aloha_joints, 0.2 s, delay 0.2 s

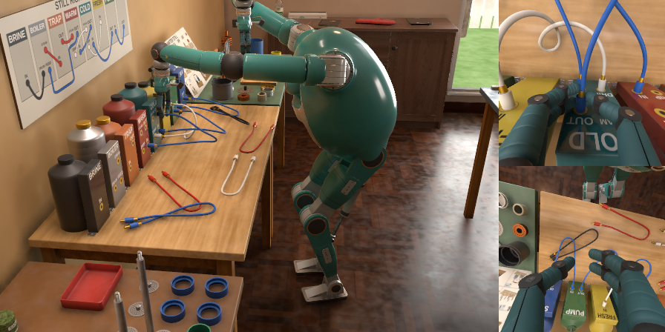R joints 119 76 -49 128 126 -106 -3, 326 -176 301, 0 1 -100, -1 100 1, 20, tips 0 -19 146, 12 18 147, -12 18 147. L joints 117 24 -75 38 91 -90 -64, 662 28 135, 6 -1 -100, 24 97 1, 7, tips 0 13 144, 12 -9 146, -12 -14 145. Torso joints 403. Base. Camera 526 1862 821, -9 -89 -45, -99 11 -2
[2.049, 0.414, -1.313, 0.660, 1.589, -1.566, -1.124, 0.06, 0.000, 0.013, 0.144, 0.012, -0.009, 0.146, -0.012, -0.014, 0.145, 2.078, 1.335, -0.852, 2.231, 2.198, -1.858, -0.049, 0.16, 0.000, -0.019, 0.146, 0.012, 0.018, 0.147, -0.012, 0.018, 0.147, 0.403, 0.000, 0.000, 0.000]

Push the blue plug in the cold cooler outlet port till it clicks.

[2.054, 0.391, -1.312, 0.609, 1.582, -1.552, -1.152, 0.00, 0.000, -0.017, 0.126, 0.012, 0.015, 0.133, -0.012, 0.010, 0.134, 2.072, 1.336, -0.854, 2.224, 2.192, -1.858, -0.059, 0.15, 0.000, -0.018, 0.146, 0.012, 0.018, 0.147, -0.012, 0.019, 0.147, 0.403, 0.000, 0.000, 0.000]
